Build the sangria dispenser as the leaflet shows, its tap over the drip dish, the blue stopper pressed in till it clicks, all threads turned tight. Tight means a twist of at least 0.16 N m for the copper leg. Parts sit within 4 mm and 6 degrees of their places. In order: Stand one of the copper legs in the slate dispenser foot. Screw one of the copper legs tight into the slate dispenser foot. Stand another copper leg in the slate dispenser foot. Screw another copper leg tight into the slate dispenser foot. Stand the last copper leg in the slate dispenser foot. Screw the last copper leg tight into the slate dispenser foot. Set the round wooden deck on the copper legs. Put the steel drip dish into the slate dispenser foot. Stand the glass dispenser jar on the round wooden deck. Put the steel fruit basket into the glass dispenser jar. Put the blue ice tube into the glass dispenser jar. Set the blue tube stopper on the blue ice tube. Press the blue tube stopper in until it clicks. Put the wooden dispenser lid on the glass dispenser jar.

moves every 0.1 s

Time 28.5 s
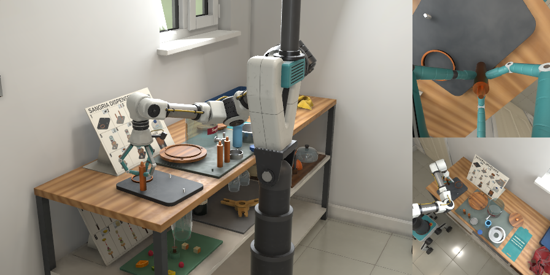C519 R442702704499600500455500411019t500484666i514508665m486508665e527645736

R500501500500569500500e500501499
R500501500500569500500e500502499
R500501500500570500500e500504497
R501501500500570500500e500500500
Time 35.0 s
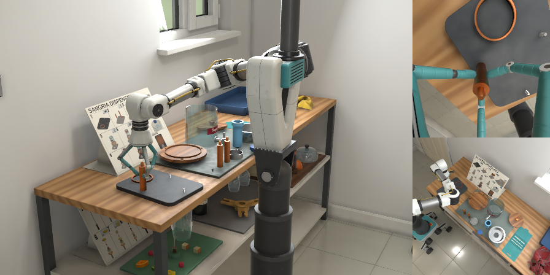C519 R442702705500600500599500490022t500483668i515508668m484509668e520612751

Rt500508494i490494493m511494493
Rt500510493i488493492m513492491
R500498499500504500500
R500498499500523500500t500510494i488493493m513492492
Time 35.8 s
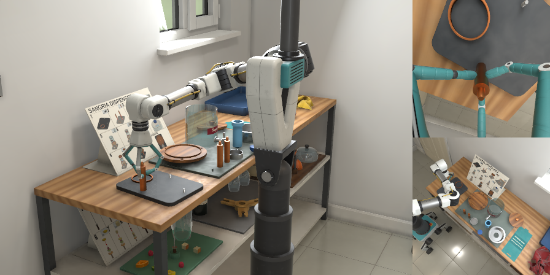C519 R442703705500600500577500436019t500485666i514507666m486509667e521616750

R500498499500572500500t500513492i483492490m516488489
R500498499500572500500t500515491i481491488m518487488e504513497
R500498499500572501500
R500498499500571500500
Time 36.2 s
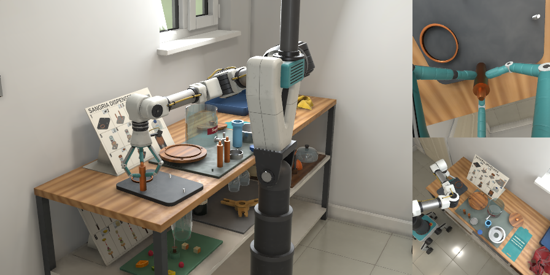C519 R442703705500600500516500401019t500485665i514507666m486509667e522621749

R500498499500571500500t500514492
R500498499500572500500
R500498499500572500500e504515494
R500498499501572500500
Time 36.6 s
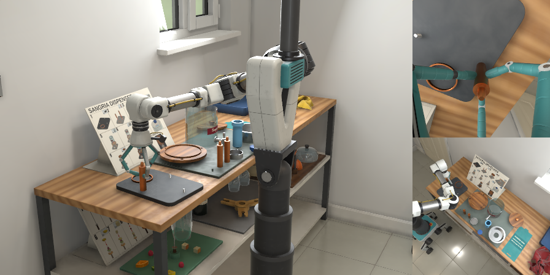C519 R442703704500600500431500428019t500485666i514507666m486509667e524627747

R500498499500571500500
R500498499500572500500t500513492i481492488m516486488
R500498500500572500500
R500498500500572500500e503518490
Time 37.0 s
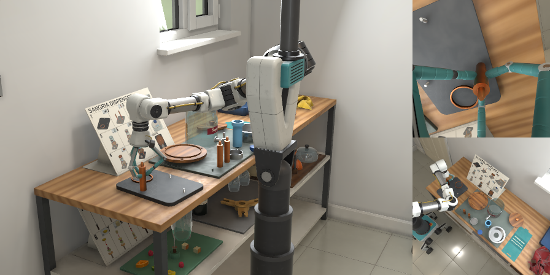C519 R442703704499600500400499501019t500485666i514507666m486509666e525633744

R500498500500572499500
R501498500500571500500t500514492i480493488m517486488
R501498500500571500500
R501498499500571500500e504520486
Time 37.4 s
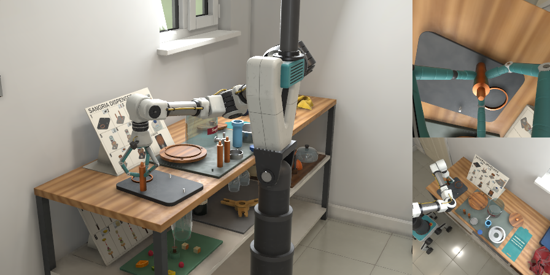C519 R442703704499600500432500573019t500485666i514507666m486509666e527640740

R501498499500570500500
R501498499500563500500
R501498499500552500500
R501498499500534500500
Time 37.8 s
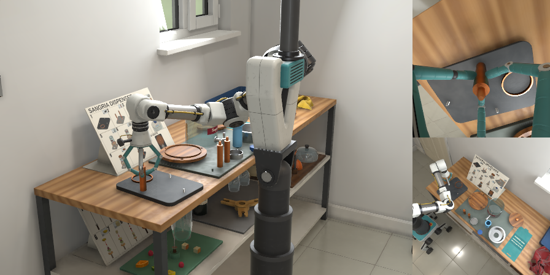C519 R442703704500600500499500600019t500485666i514507666m486509666e528646735

Rt500512493i482495490m515487489
Rt500510495i484496492m512489491
Rt500512494i483495491m514488490
Rt500514492i481494489m517487488
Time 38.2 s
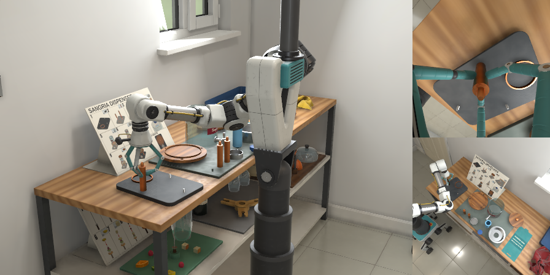C519 R442703705500600501514500599019t500484666i514507666m485508667e528648733

Rt500515491i480493488m518486487
Rt500508496i489496494m509493494
Rt500500501i500500501m500500501
Rt500499500i501500500m499500500
Rt500498500i501501500m499501500
Rt500498499i501501499m498501499
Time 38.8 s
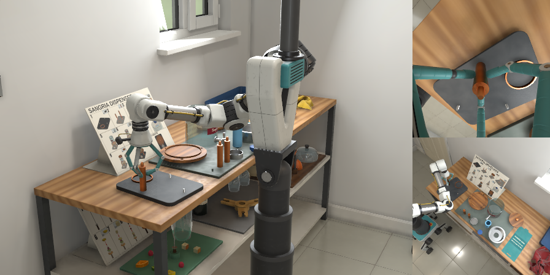C519 R442703705500600500514500599023t500482667i515508667m484509667e528648733

Rt500498499i502502499
Rt500496500i505503500m496502500
Rt500496501m497502501
Rt500498501
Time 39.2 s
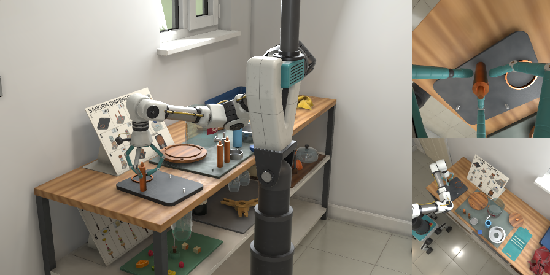C519 R442703705500600500514500599033t500477667i520511667m480511667e528648733

Ri501501501
R500499499500488500500
R500499499500466500500e498486512
R500498499500446500500
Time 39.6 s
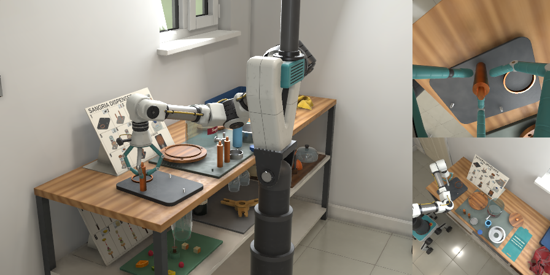C519 R442703704500600500493500600034t500477667i520512668m480511668e528647734

R501498499500434500500
R501499498500430500500
R501499499500429500500
R500498499500429500500e496476517
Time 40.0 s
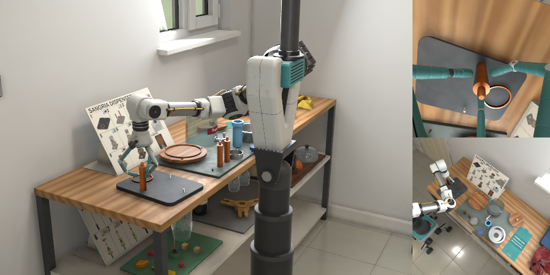C519 R442703705500600500424499565034t500477667i520512668m480511668e527639740

R500498499500428499500
R500499499500428499500
R501499499500428500500
R501499499500429500500
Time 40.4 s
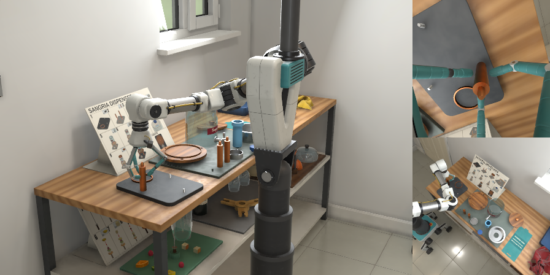C519 R442703705500600500401500489034t500477667i520512668m480511668e525632744

R501498499500429500500
R501499499500429500500
R500499498500428500500e495480508
R500499498500428500500
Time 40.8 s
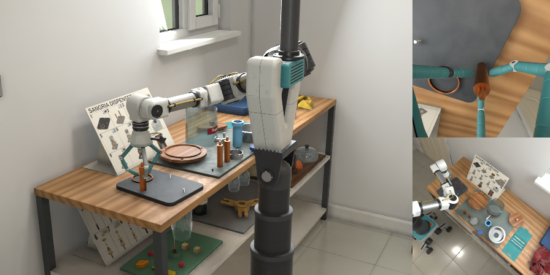C519 R442703705500600500440500420034t500477667i520512668m480511668e524626747

R500498499500428500500
R500498499500429500500
R500498499500429500500
R501499499500429500500
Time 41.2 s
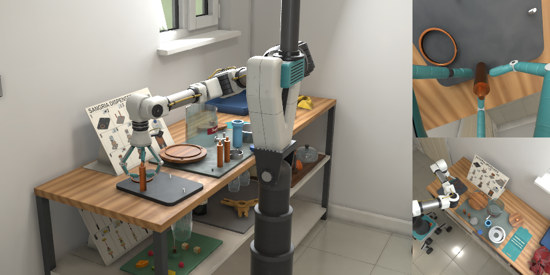C519 R442703704500600500517500401034t500477667i520512668m480511668e522621749

R500499499501428500500
R501499499501428500500e495483504
R501499498500428500500
R501499499500434500500
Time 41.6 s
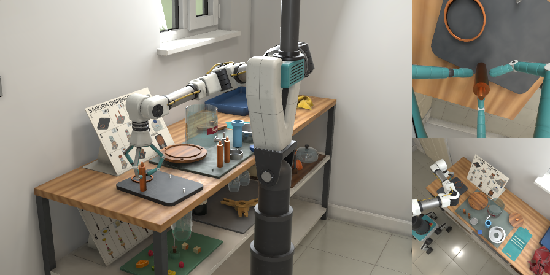C519 R442703705500600500584500445034t500477667i520512668m480511668e521616750

R501499499500442500500
R500498499500458500500
R500498499500475500500
R500499498
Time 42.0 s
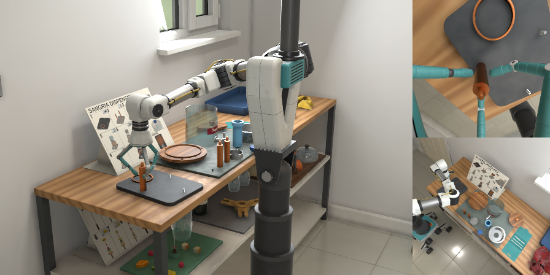C519 R442703705500600500599500488034t500477667i520512668m480511668e520613751

hold
hold
hold
Rt500504500i496498500m505498500
hold
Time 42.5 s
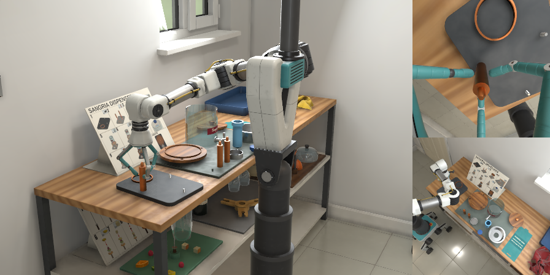C519 R442703705500600500599500490031t500478667i519511668m481511668e520613751

Rt500504500i496498500m504498500
Rt500504500i496497500m504497500
Rt500504501i496497500m500499500
Rt500502499i497498498m503498498
Rt500506495i492496494m509495494
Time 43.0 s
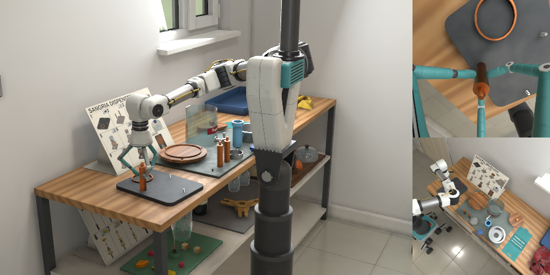C519 R442703705500600500599500490022t500483668i515508668m485509668e520613751

Rt500510492i487493491m514492491
R500498499500512500500t500510494m514492492
R500498499500534500500
R501498499500554500500i487493493
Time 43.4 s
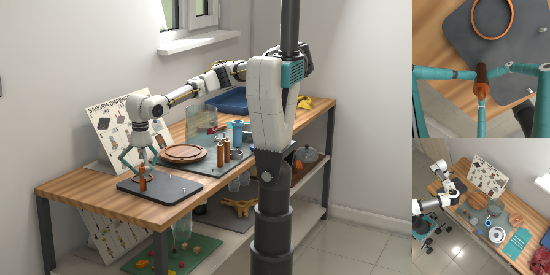C519 R442703704500600500597500477019t500484666i514508666m486509667e520614751

R501498499501566500500e504510499
R501498499501570500500t500511494i485493492m514491491
R501498499501571500500t500512493i483492491m516489490
R500498499500572501500t500514492i481491489m518488489
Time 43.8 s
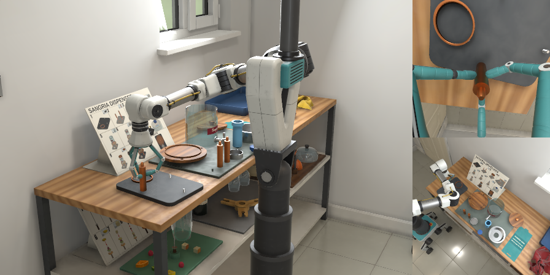C519 R442703704500600500554500416019t500484665i514507666m487509667e521617750

R500498500500572501500t500515491i480491488m519488488
R500498499500572500500m519487488
R501498499500572500500e504514496
R501498499500572500500
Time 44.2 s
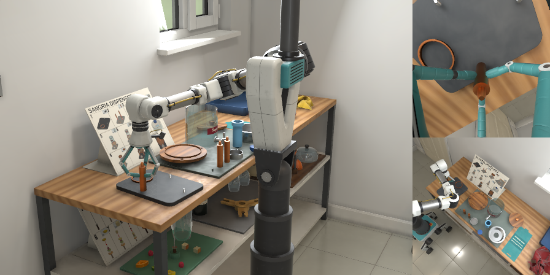C519 R442703704500600500475500403019t500485665i515507666m487509667e523623748

R501498499501572500500
R500498499500571500500
R501498499500571500500
R500498499500572500500
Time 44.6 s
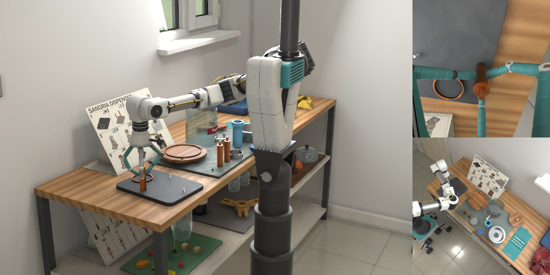C519 R442703704500600500413500452019t500485665i515507666m487509667e524629746

R501498499500572500500t500514492i479492488m518487488e503516492
R500498499500572500500
R501498499500572500500
R500498499500572500500
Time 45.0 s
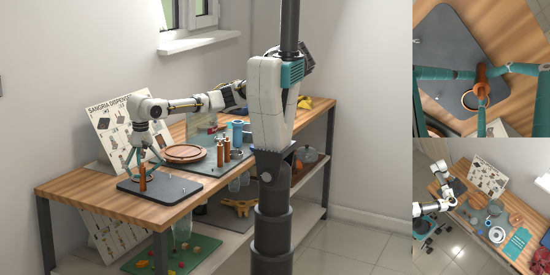C519 R442703704499600500405499531019t500485665i515507666m487509667e526635743

R500498499500571499500
R500498499500571499500e503519486
R500498499500571500500i479493488m517486488
R500498499500567500500
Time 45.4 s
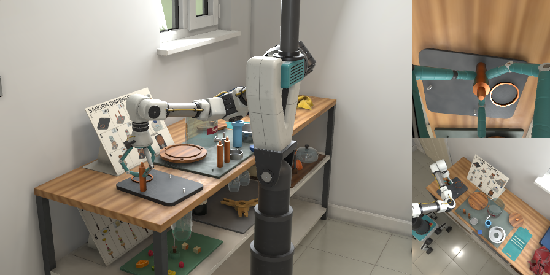C519 R442703704500600500457500590019t500485666i514507666m486509667e527642738

R501498499500558500500
R501498499500543500500
R501498499500525500500
Rt500509495i484496492m513489491
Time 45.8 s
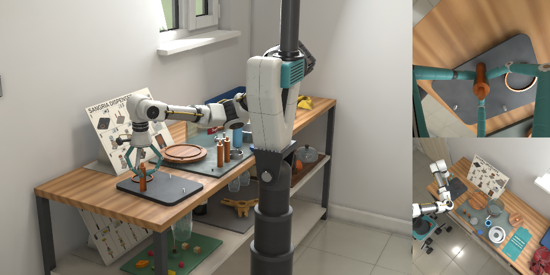C519 R442703704500600500511500599019t500485666i514507666m486508667e528647734

Ri485497492m512490492
Rt500511495i483496491m514489491
Rt500510495i485497492m513490492
Rt500508496i488497494m511492494
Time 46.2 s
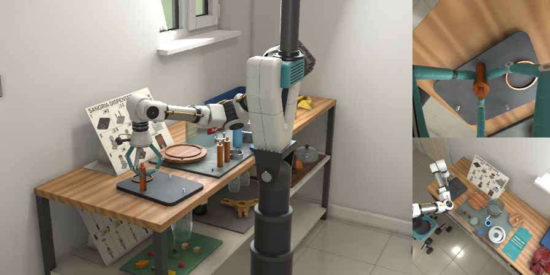C519 R442703705500600500514500599020t500483666i514508667m486508667e528647734

Rt500503498i496499498m504497498
Rt500499500i501500500m500500501
Rt500499500m499501500
Rt500498500i501501500m498501500
Rt500498499i502501499m498501499
Rt500496500i505503500m496503500
Rt500496501
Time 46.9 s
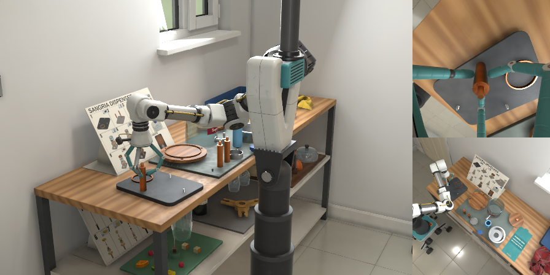C519 R442703705500600500514500599030t500478666i519510667m482511667e528647734

Rm497502500
hold
R500499499500496500500
R500499499500477500500e498490509
R500498499500456500500
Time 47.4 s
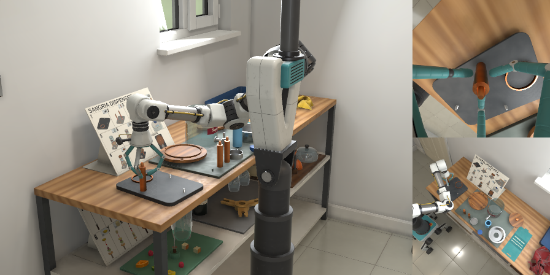C519 R442703704500600500507500600034t500477667i520511667m480512667e528647734

R500498499500439500500
R501498499500432500500
R501499499500429500500e496476518
R501499499500428500500
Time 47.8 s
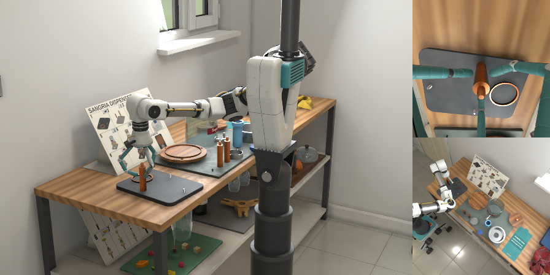C519 R442703705500600500439500579034t500477667i520511667m480512667e527640740

R500499499500428500500
R500499499500429500500
R500499499500429500500
R501499498500429500500
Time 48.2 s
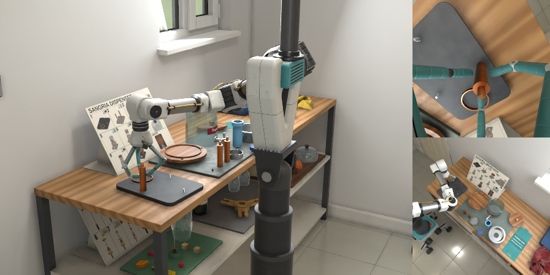C519 R442703705500600500400500510034t500477667i520511667m480512667e525633744

R501499499500428500500e496479510
R501498499500428500500
R500498499500428500500
R500499498500429500500
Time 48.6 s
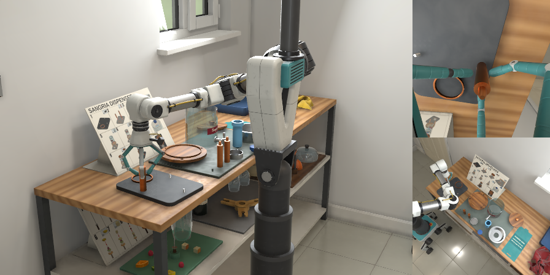C519 R442703705500600500425500434034t500477667i520511667m480512667e524626747

R500499498500429500500
R500498499501429500500
R501499499501428500500e495481506
R501498499501428500500
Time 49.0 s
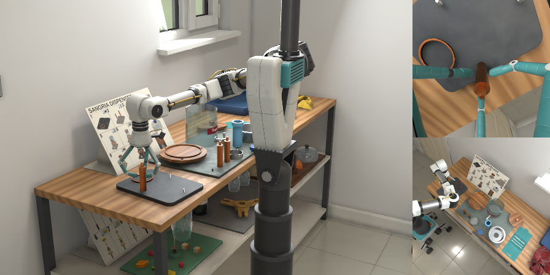C519 R442703705500600500497500400034t500477667i520511667m480512667e522621749

R501499499500428500500
R501499499500429500500
R500499499500429500500
R500499499500430500500
